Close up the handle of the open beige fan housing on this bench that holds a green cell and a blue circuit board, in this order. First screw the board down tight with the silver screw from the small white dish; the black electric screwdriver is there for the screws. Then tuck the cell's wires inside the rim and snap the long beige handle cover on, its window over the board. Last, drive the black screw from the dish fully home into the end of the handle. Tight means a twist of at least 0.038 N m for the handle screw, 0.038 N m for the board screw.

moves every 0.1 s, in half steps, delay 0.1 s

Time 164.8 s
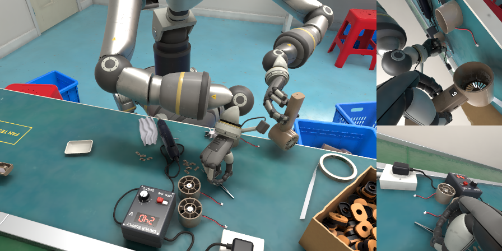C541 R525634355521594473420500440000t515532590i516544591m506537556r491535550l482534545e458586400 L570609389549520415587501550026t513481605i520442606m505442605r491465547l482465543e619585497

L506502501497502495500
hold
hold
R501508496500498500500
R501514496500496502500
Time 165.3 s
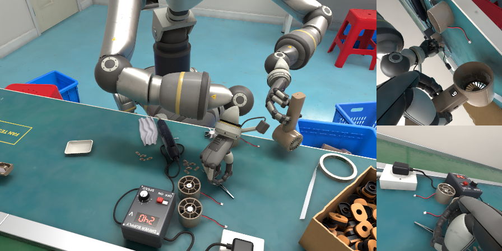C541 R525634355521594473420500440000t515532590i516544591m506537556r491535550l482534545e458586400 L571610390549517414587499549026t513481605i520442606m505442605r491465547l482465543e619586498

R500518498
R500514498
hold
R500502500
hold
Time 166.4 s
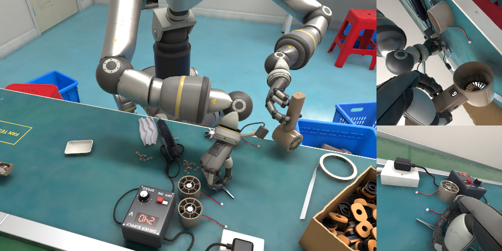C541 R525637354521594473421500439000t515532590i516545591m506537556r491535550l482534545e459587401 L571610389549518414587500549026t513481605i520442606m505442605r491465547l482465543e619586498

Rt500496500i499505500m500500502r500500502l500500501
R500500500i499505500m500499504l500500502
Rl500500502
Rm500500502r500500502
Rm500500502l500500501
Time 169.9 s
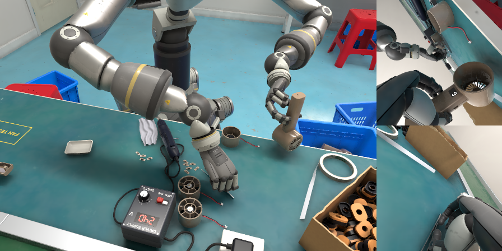C541 R524635354500600500562500421003t515528590i515551591m506536562r491534555l482533550e438568397 L571610389549518414587500549026t513481605i520442605m505442605r492464547l482465543e619586498

R502510502
hold
R500500500
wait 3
R500502500
hold
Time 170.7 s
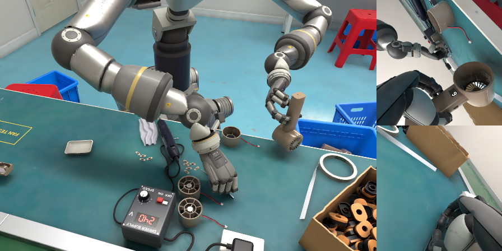C541 R525637354500600500562500421003t515528590i515551591m506536562r491534555l482533550e439569398 L571610389549518414587500549026t513481605i520442605m505442605r492464547l482465543e619586498

hold
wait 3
R500502500
hold
R500504500i500501501
hold
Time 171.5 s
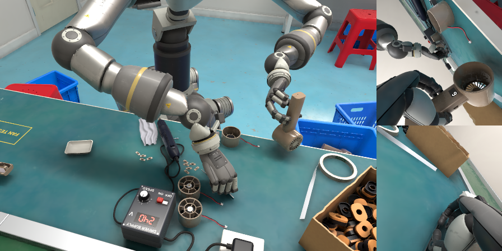C541 R525638354500600500562500421003t515528590i515550591m506536562r491534555l482533550e439569398 L571610389549518414587500549026t513481605i520442605m505442605r492464547l482465543e619586498

Rt500500501
hold
hold
hold
Rt500502501i500499501
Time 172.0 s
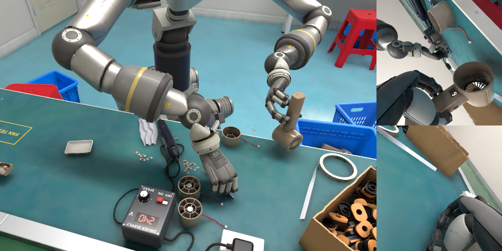C541 R525637354500600500562500421003t515528590i515550591m506537562r491534555l482533550e439569398 L571610390549518414587500549026t513481605i520442605m505442605r492464547l482465543e619586498

R500502500t500504501i500496501
Rt500504500
Rt500504500i500495500
Rt500504500i501495500
R498502502
Rt500500499i500499499
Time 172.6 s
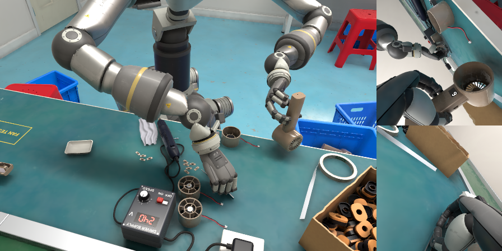C541 R525637354500600500562500421000t515533591i516545592m506537562r491534555l482533550e439569398 L571610390549518414587500549026t513481605i520442605m505442605r492464547l482465543e619586498

Rt500502497i500497497m500500499r500500499l501500499
Rm500500497r500500497l501500498
Ri501497499
Rt501504499m500500497l500500498
Rm500500497r500500498l500500498
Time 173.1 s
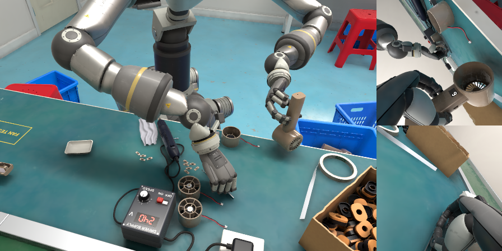C541 R524637354500600500562500421000t515532590i516545591m506537559r492534553l482533548e439569398 L571610389549518414587500549026t513481605i520442605m505442605r492464547l482465543e619586498

hold
hold
R500490500m500500499r500501498l500501499
R502474500
R509446504500494500500
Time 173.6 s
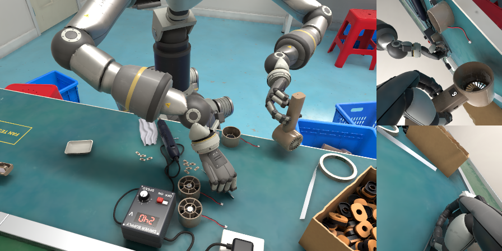C541 R524636355500600500562500421000t515533590i516545592m506537556r492534550l482534546e438568397 L571610389549518414587499549026t513481605i520442605m505442605r492464547l482465543e619586498

R519426515500488500500
R535420526500478500500
R551426538502468500500
R558432544502464500500e524466485
R557432546500462500500
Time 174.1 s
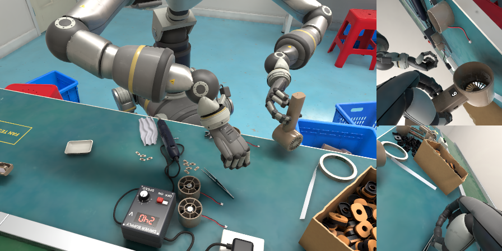C541 R531619360500600500573500432000t515533590i516545592m506537556r492535550l482534545e439562396 L571610389549517414587500549026t513481605i520442605m505442605r492464547l482465543e619586498

R557432546500462500500
R558432544500462500500
R558432544500464500500
R558432544502464500500
R560432544502462500500i500496498e547470490
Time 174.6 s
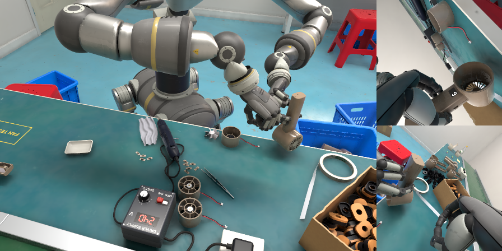C541 R548599373500600500593500464000t515533590i516545592m506537556r492535550l482534545e450553392 L571610389549518414587499549026t513481605i520442605m505442605r492464547l482465543e619586498

R562438545500462500500e553472492
R568458551500466498500e563482494
R574482554500470498500t500502499i500497498e571496496
R568502544500476500500e566504499
R552512532500486500500m500500501r500500501e551508499
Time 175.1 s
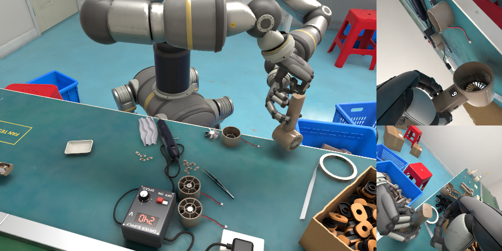C541 R564588385500600500600500492000t515533591i516545592m506537556r492535550l482534545e463549390 L571610389549518414587500549026t513481605i520442605m505442605r492464547l482465543e618586498

R529510519500494500500
hold
R500500500
hold
hold
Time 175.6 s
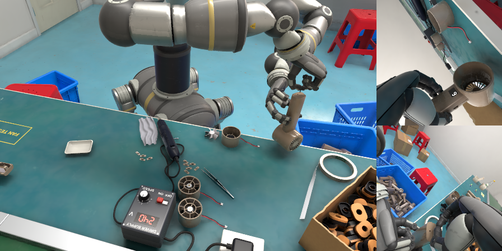C541 R571590389500600500600500499000t515533591i516545592m506537557r492535551l482534545e470550390 L571610389549517414587500549026t513481605i520442605m505442605r492464547l482465543e619586498

hold
R498502502507500495500
R498506502512500491500
R496508501513500487500
R496508501511500488500
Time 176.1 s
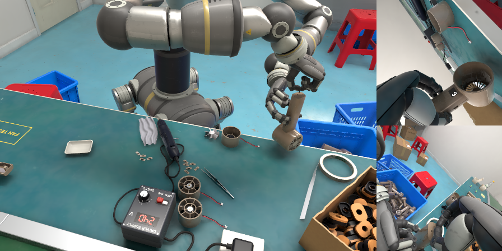C541 R571591390505600507600495499000t515533591i516545592m506537557r492535551l482534545e468553390 L571610389549518414587500549026t513481605i520442605m505442605r492464547l482465543e619586498

hold
R500500500502500498500
hold
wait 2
R502502500
hold
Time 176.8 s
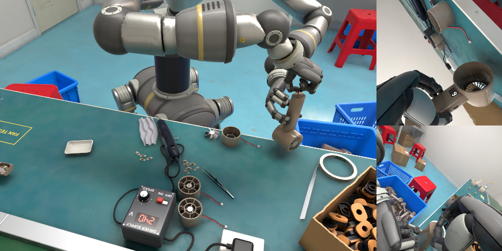C541 R571591390508599510600492499000t515533591i516545592m506537557r492535551l482534545e466555391 L571610389549518414587500549026t513481605i520442605m505442605r492464547l482465543e619586498

R500504500
R500504500
R500506500
hold
hold
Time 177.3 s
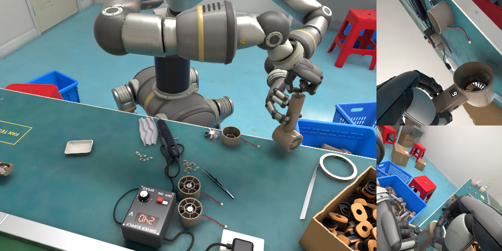C541 R571592390508599510600492499000t515533591i516545591m506537557r492535551l482534545e467555391 L571610389549518414587500549026t513481605i520442605m505442605r492464547l482465543e619586498

R500502502
Lt500473491i498517495
hold
hold
R500498498
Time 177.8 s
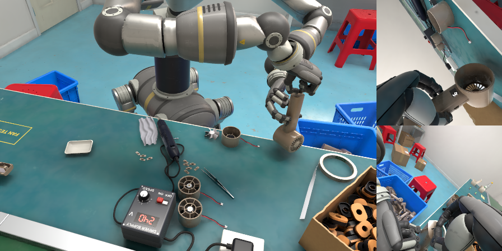C541 R571593390508599510600492499000t515533591i516545591m506537557r492535551l482534545e466556391 L571610389549517414587500549026t513481605i520442606m505442605r492464547l482465543e619586498

R500496498498500500500
R500496502485498494500 L498498502505500503500
R499496504471498491500 L497498505511500507500
R499496504463500490500 L496498507513500507500t503472491
R499496506461500489500 L496500509515500507500
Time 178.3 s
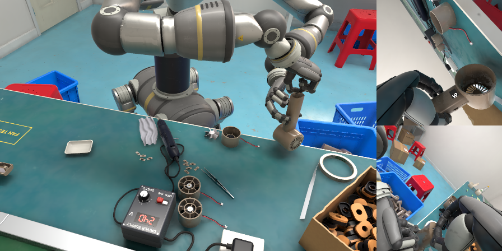C541 R571592390511599499599489501000t515533591i516545591m506537557r492535551l482534545e465555391 L571610390548522415587500549026t511481605i520443605m505442605r492464547l482465543e619584497

R499498506461500489500e485494501 L496500507515500507500
R497498505463500490500 L494498507513500507500
R499498506463500490500 L494498507513500507500
R499500506465500490500 L496498507513500507500
R500500502477500493500 L499498504509500506500t504472490m500513495
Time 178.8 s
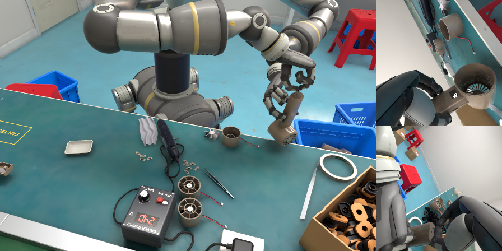C541 R571591391522590463598479507000t515533591i516545591m506537557r492535551l482534545e461556391 L569610392546536419587500549026t511481605i520443605m505442605r492464547l482465543e622578495

hold
hold
R500500500
R500500500502498502500
R500500498506490512500
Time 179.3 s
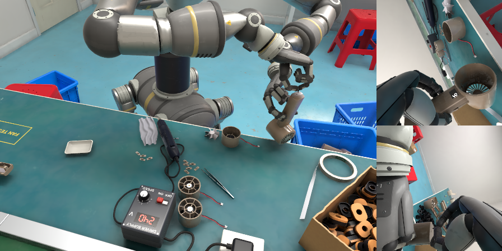C541 R571591390524587457597477508000t515533591i516545591m506537557r492535551l482534545e461557391 L569610393545539420587500549026t511481605i520443605m506442605r492464547l482465543e622577495

R501500494510480521500
R501498494513474524500 Lt505472491
R501500496513474524500
R501500494513474524500
R501502496514476522500
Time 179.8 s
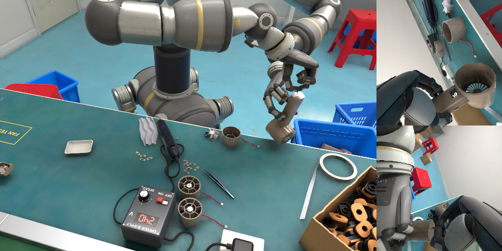C541 R571591390516593468597492524000t515533591i516544591m506537557r492535551l482534545e464549390 L569610393545539420587500549026t513481605i520443605m506442605r492464547l482465543e622577495

R502500498509484512500
hold
hold
hold
hold
hold
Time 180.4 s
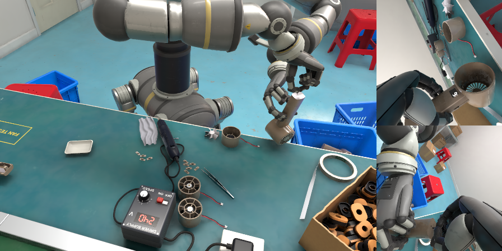C541 R571591389509596475594500535000t515533591i516544591m506537557r492535551l482534545e468547390 L569610393545539420587500549026t513482605i520443605m506443605r492464547l482465543e622577495

R502500502e504492501
R503502503
R503500503
R502502500
hold
hold
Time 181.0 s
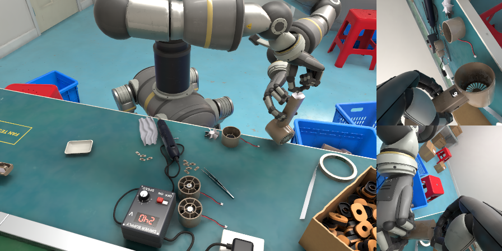C541 R571591390509596475594500535000t515533591i516544591m506537557r492535551l482534545e469546390 L569610393545539420587500549026t513482605i520443605m506443605r492464547l482465543e622577495

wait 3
R502502500
hold
R500502500
R498502500
R500502502
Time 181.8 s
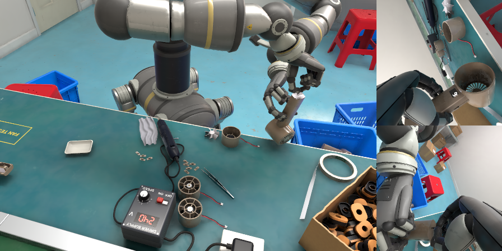C541 R572592390509596475594500535000t515533591i516544591m506537557r492535551l482534545e469547390 L569610393545539420587500549026t513482605i520443605m506443605r492464547l482465543e622577495

R500502502
hold
R500502500
hold
hold
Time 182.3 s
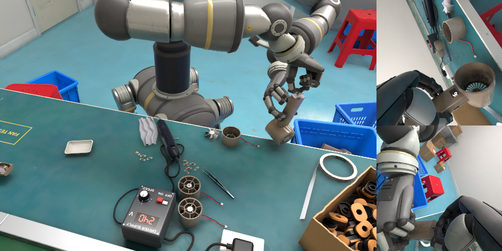C541 R572592390509596475594500535000t515533591i516544591m506537557r492535551l482534545e469547390 L569610393545539420587500549026t513482605i520443605m506443605r492464547l482465543e622577495

hold
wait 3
Lt502471490m499512496
hold
hold
Rt500501499i500499499
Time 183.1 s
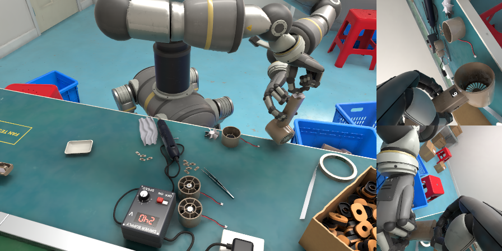C541 R572592390509596475594500535000t515533591i516544591m506537557r492535551l482534545e469547390 L569610393545539420587500549026t513481605i520443606m505443605r492464547l482465543e622577495

Rt501500500i500499500
Rt500499500i500501500
hold
Rt500497500i500504500m500500501r500500501l500500501
Rt500496500i499506500m500499503r500500502
